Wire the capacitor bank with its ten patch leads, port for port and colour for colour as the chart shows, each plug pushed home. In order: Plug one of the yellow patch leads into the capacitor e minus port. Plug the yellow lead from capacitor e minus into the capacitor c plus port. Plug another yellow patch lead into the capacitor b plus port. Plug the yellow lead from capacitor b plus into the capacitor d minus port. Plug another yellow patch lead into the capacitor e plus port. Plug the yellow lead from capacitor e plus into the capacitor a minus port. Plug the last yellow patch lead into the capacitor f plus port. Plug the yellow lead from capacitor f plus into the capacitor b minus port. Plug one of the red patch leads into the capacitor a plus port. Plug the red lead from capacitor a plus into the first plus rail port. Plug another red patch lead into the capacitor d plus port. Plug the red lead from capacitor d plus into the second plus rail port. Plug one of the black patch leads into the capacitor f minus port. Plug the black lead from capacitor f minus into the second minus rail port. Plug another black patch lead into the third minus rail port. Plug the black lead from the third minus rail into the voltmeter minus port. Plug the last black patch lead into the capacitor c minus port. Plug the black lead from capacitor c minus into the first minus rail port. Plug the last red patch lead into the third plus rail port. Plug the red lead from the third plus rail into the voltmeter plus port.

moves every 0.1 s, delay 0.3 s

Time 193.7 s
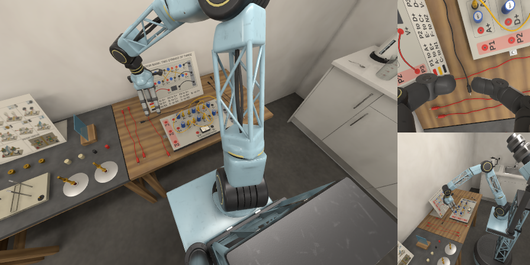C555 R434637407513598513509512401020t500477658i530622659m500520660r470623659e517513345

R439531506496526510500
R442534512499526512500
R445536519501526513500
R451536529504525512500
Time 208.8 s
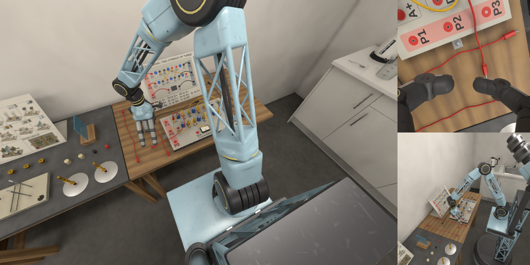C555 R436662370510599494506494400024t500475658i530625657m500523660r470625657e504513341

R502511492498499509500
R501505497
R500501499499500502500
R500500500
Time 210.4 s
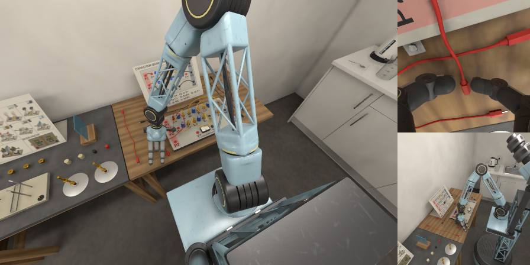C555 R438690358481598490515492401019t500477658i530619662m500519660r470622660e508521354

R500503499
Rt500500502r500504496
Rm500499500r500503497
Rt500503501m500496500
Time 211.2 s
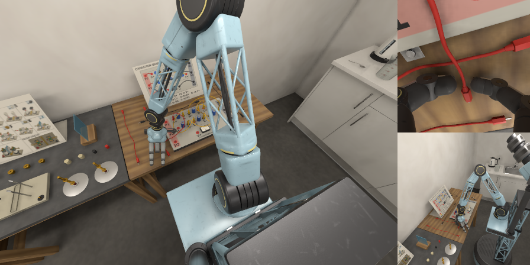C555 R438691358481598491514494401016t500479657i530624657m500518660r470621660e506521354

Rt500502501m500495500
Rt500503501m500495500
Rt500503501m500495500
Rt500503501m500495500
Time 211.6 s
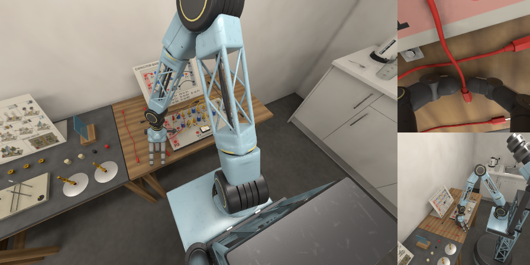C555 R438691358481598491514493401007t500482656i530624657m500512660r470621660e506521354

Rt500503501m500495500
Rt500504501m500495500
Rt500500501m500498499
Rt500506497i500498502m500489493r500501499
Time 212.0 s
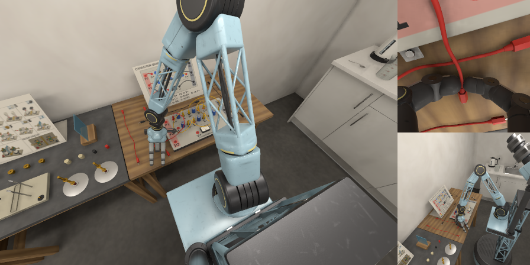C555 R438691358481598491514493401001t500484657i530624657m500508660r470621660e506521355

Rt500512493i500494505m500480486r500498502
Rt500515491i500491508m500475482r500494505
Ri500491507m500477484r500492506
R500497499t500513493i500492506r500492506
R500490500i500492506r500494505
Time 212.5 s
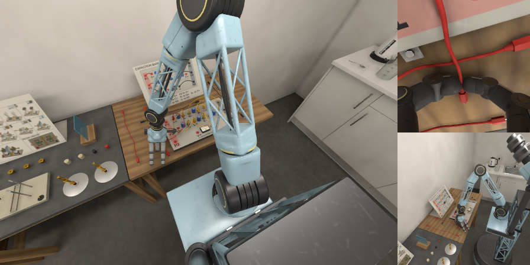C555 R438691358481598491514493401000t500486656i530622659m500507659r470620662e506522355

R502479501i500492506m500479486r500494504
R503469501t500510496i500492505m500483490
R504469501t500506498i500492505m500488494r500496502
R503476500t500507497m500487493r500501499
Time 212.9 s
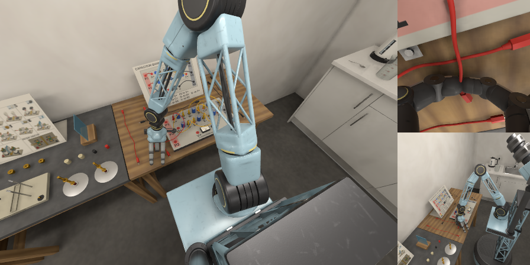C555 R439689358481598490514493401000t500487656i530612667m500505658r470611668e509519353

R501486500t500510495i500495503m500484490r500504497
Rt500511494i500496502m500482488
Rt500507496i500496502m500487492r500505497
Rt500506497m500489493r500506496
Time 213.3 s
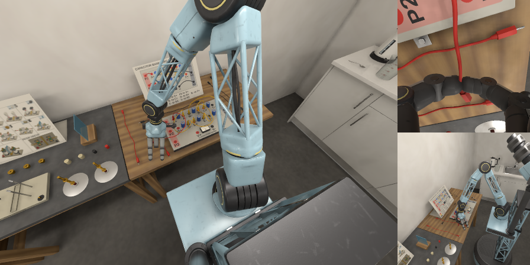C555 R440677358481598491514493401000t500487657i530604672m500505660r470601674e517514347

Ri500498501
Ri500498501
R500502500
R500507500
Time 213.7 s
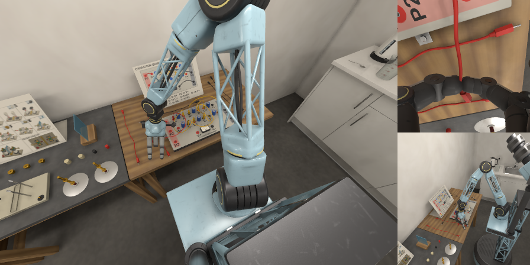C555 R440677358481598490514493401000t500487657i530600674m500505660r470602674e517514347

R499514500i500499500r500506496
R497520500
R497522500i500499500
R497519499t500507497i500498501m500488493
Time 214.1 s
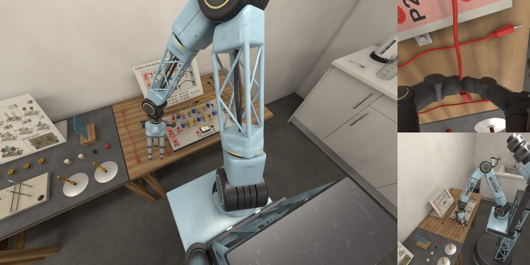C555 R439678358481598490514493401000t500487657i530599675m500506660r470602674e516515348

R499515499t500509496i500497501m500485491
R500512500t500509495
R500509500t500507496i500497501m500487492
Rt500509495i500497501m500485490
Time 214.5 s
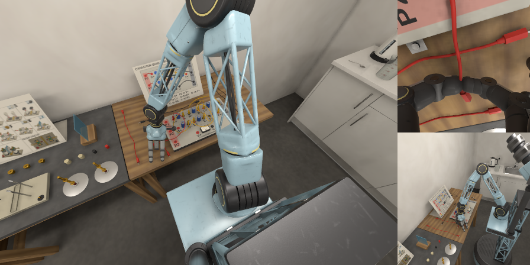C555 R438687358481598490515493401000t500487657i530597676m500506660r470603674e509520354

Rt500510494m500482488
Rt500512493m500480486
Rt500513492m500478485
Rt500512493i500498502m500480486r500504498
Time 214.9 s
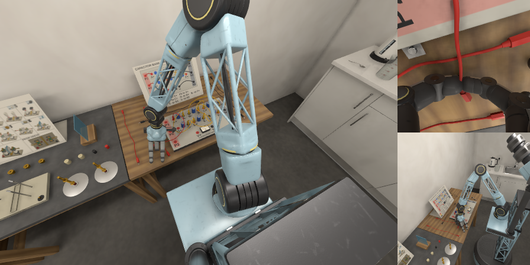C555 R438689358482598488514490402000t500487657i530598674m500506660r470603674e509522357

Rt500504496i500508497m500492492r500513491
Rt500493500i500519489m500509499r500519486
Rt500488501i500514491m500517500r500514490
Rt500487502i500518486m500517501r500508493
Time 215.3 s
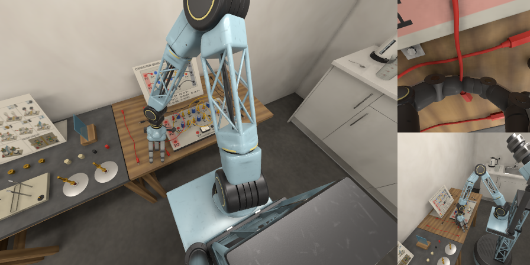C555 R438689358482598487514490402000t500488657i530598674m500505660r470603673e509522357

Rm500512501r500506495
Rt500496501i500508493m500504501
R500500500t500499500
R500498500m500499500r500501499
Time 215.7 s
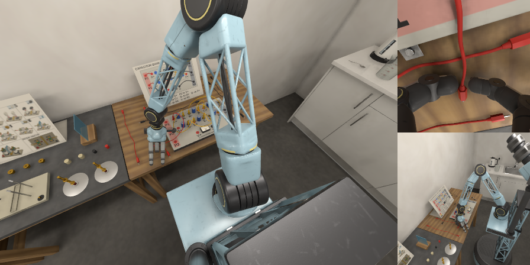C555 R438690358482598490514492401021t500477658i530620661m500521660r470620661e508522355

R500492500t500501500
R500484500
R500478500
R497473500
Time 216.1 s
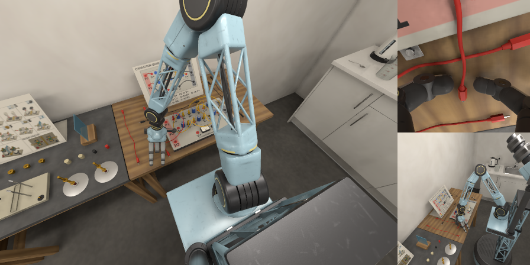C555 R438689358481598490514493401025t500475658i530624657m500523660r470624657e508521354

R491470499
R488471498
R490478498
R493486499
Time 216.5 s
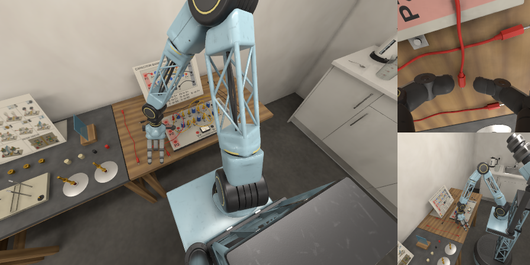C555 R437680358481598490514493401024t500475658i530624657m500523660r470625657e514515349

hold
hold
hold
hold
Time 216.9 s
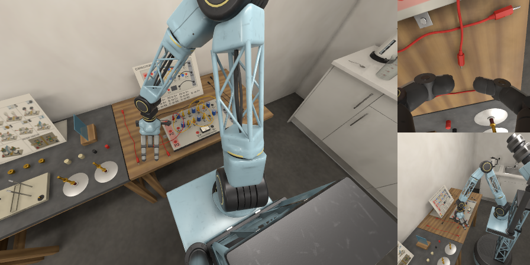C555 R434672357481598490514493401024t500475658i530624657m500523660r470625657e516513345

R503507500500499500500t500502500m500497500
R506515501500497500500i500499501m500497499r500499501
R511527502500494500500t500506497i500497503m500489495r500495504e491511516
R513534502500493500500t500502500i500501500m500498500r500500499e488515520
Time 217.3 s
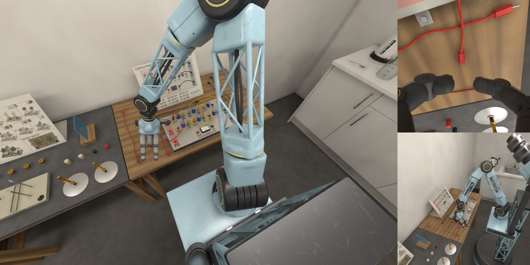C555 R433671357481598490514493401024t500475658i530624657m500523660r470625657e516513346

R509534501t500503499i500499501m500495499r500499501e485517519
R505530501500498500500t500507497i500493506m500490496r500495504
R502521500t500499501i500500499m500503502r500502499
R501513500
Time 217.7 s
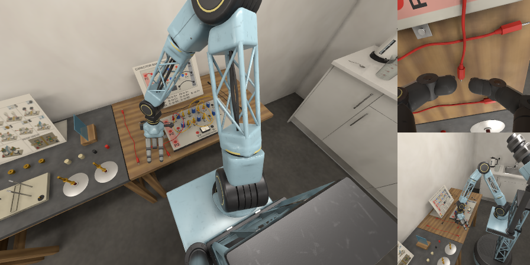C555 R437681358482598489522493403013t500479656i530623658m500516657r470621660e513518352

R500506499t500496502i500505496
hold
R500502500t500498502m500501500
Rt500497502m500501500
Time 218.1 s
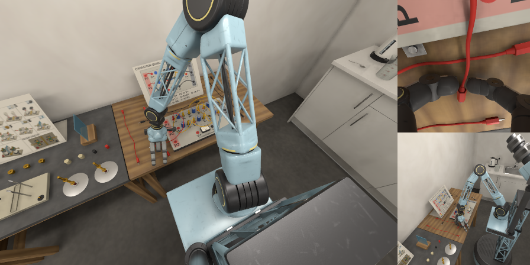C555 R438691358482598488523493403013t500481656i530623658m500517660r470624657e508523357

Rt500500502m500499500
Rt500503502m500495500
hold
Rt500503502m500495500
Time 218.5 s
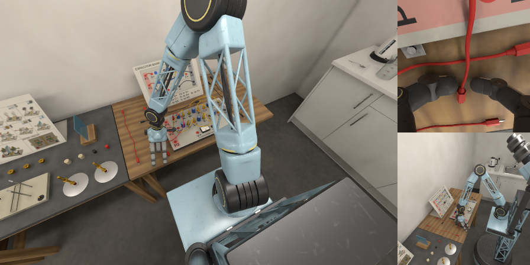C555 R438691358482598489523493403015t500480656i530625657m500519660r470624657e508523357

Rt500503501m500495500
Rm500495500
Rt500502501m500495500
Rt500503501m500495500
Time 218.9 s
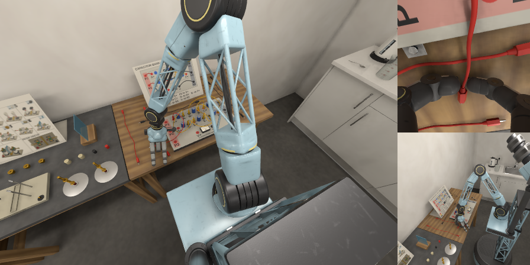C555 R438691358482598489523493403007t500483656i530625657m500513660r470624657e508523357

Rm500495500
Rt500499501m500495500
Rt500499501m500499500
Rt500505497i500498502m500490494r500498501
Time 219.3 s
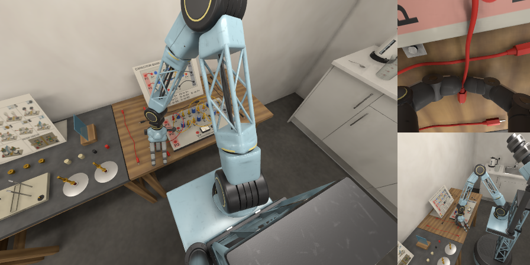C555 R438691358482598489523493403001t500485657i530625657m500509660r470624657e508523357

Rt500511494i500494505m500482488r500495504
Rt500515492i500491508m500476483r500492507
R501500499i500492507r500493506
R501495499i500492506m500479485r500494504
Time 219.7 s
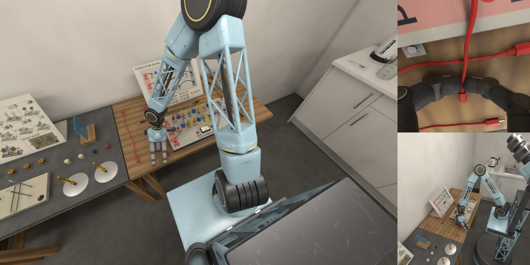C555 R438691358482598489523493403000t500485656i530624658m500508660r470622660e508523357

R501487500t500512494i500492506m500481487r500494504
R502476501t500509496i500492505m500485491r500496502
R503469500t500508497i500497502m500487493
R503471501t500509496m500486492r500503498
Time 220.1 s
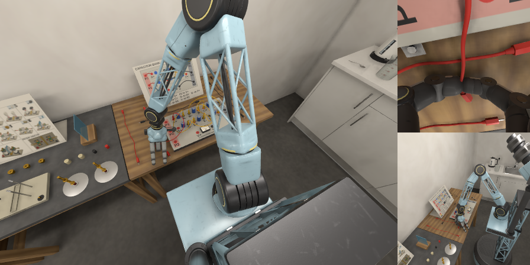C555 R439690358482598488523493403000t500488656i530613667m500505658r470610669e509523357

R502478500500500500500t500511494m500483489
R500488501t500512493m500480487
Rm500481487
Rt500508496i500501499m500486492r500502499
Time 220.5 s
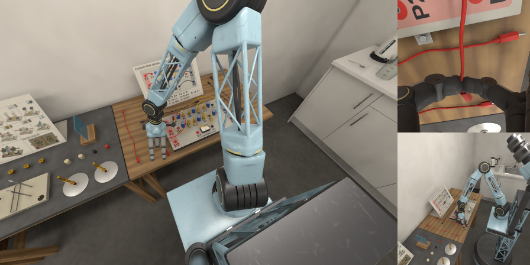C555 R439678358482598489523493403000t500488657i530604673m500506659r470603673e516517351

Rt500506497i500502499m500489494
Rr500503498
Ri500506496
R496498499t500505497m500492495r500504497
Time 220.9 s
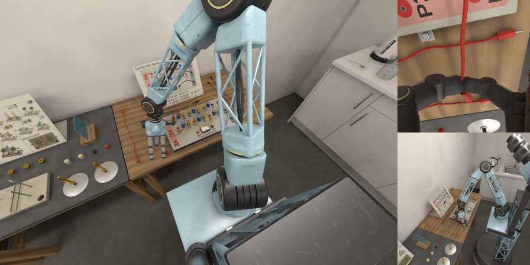C555 R440676358482598489523493403000t500488657i530603673m500505659r470605672e519515349

R490495498t500498499i500510493m500502498r500508494
R486492497t500492500i500517487m500511500r500513490
R486492497t500491500i500515489m500513500
R490494498t500492501m500512500r500511491
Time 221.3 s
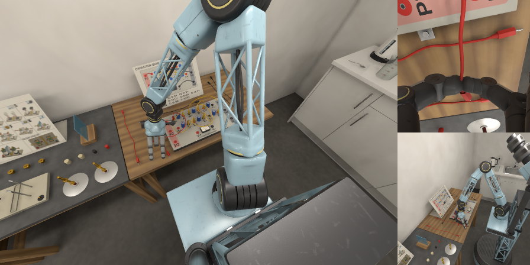C555 R438676358482598489523493403000t500487657i530605672m500506660r470608670e518515349

Rt500496501m500506501
Ri500505495m500502500
Ri500504496m500499500r500502498
hold
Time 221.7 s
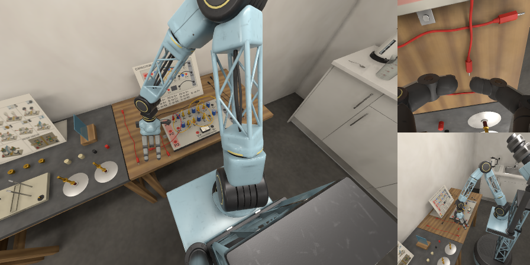C555 R434673357482598489523493403017t500479658i530620661m500519660r470622660e516515348

hold
R501506497500502500500i500501499m500501500
R503514494500505500500m500501500
R504524490500508500500
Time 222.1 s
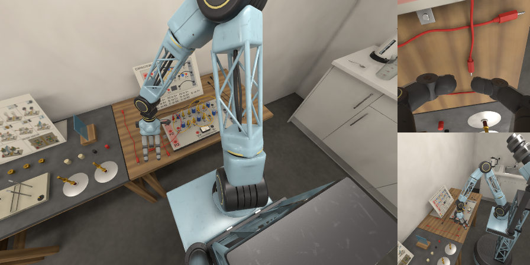C555 R434673357482598489523493403018t500478658i530624657m500520660r470624657e516515348

R505530489500509500500
R504530492500507500500
R502526496
R502519499
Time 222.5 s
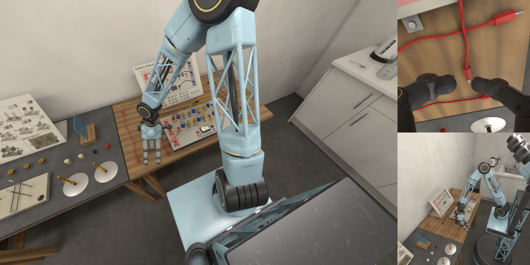C555 R435682353481598490513493401019t500478658i530624657m500520660r470625657e509517349

R501513499
hold
R500503499
Rt500499501
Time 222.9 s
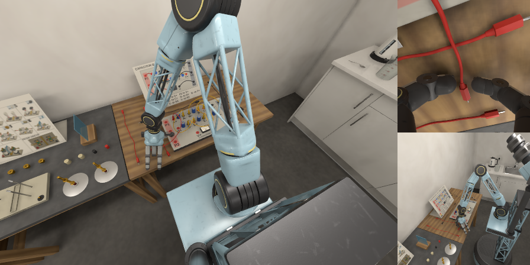C555 R436691353481598491511493401019t500478657i530625657m500520660r470625657e503521352

hold
Rt500500501m500498500
Rt500503501m500495500
hold
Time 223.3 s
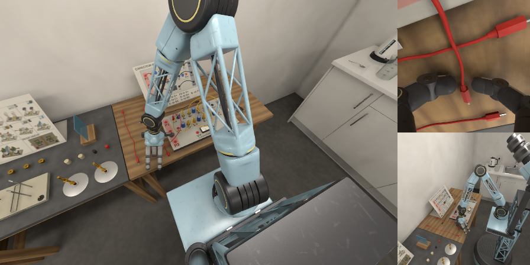C555 R436691353481598491511493401018t500479657i530625657m500520660r470625657e502520352

Rt500503501m500495500
Rt500503501m500495500
Rm500495500
Rt500503501m500495500
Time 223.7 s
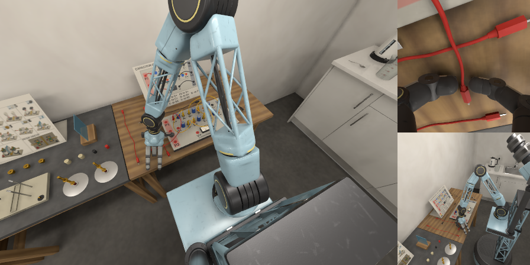C555 R436691353481598491511493401011t500481656i530625657m500516660r470625657e502520352

Rm500495500
Rt500503501m500495500
Rt500503501
Rt500503501m500495500
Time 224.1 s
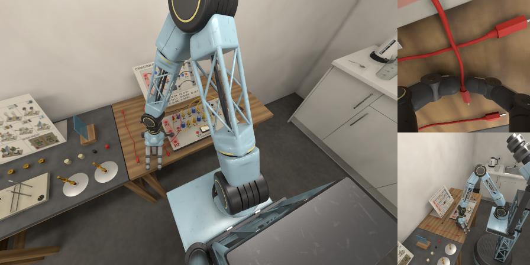C555 R435691353481598491511493401003t500484657i530625657m500510660r470625657e502521352

Rt500504501m500495500
Rt500504501m500499500
Rt500503499i500499501m500494497r500499501
R501502499i500496503r500496503
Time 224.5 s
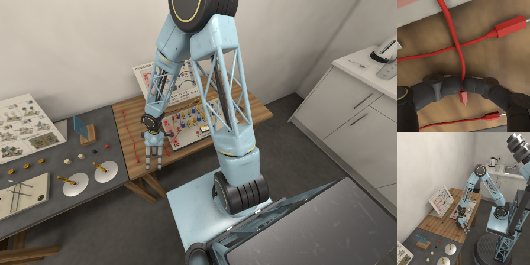C555 R435691353481598491511493401000t500486657i530625657m500508660r470625657e502521352

R501496499i500495504r500495505
R501488500i500495504r500495505
R502476500r500496504
R503469500i500497503r500499501
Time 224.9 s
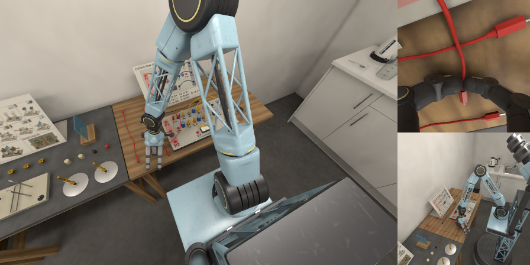C555 R436691352481598491511493401000t500486657i530622659m500508661r470622659e502520352

R503471501i500496503e521484484
R503478501i500496503r500500499e515489487
R501489500e509495494
R501496500i500498502r500499500e504499499
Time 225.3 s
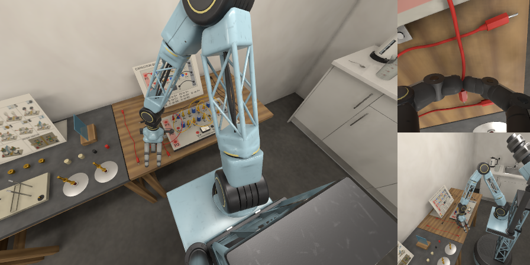C555 R437681352481598491511493401000t500486658i530618662m500508661r470619662e509516348

Ri500498502r500495504e500501502
R499500500i500498502r500496504
Ri500508494r500507494
Ri500512490r500511491
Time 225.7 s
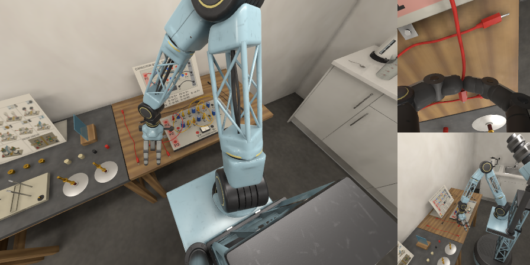C555 R437676353481598491511493401000t500486658i530615665m500508661r470617663e514513344

Ri500510492r500509492
Ri500505495r500505496
Ri500504496
Ri500502498
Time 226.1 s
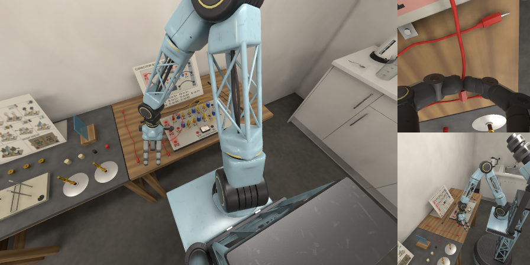C555 R437677353481598491511493401000t500486658i530623659m500508661r470625657e513513344

hold
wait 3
R501497504501500496500
R501493509501500492500
R502486516501498486500
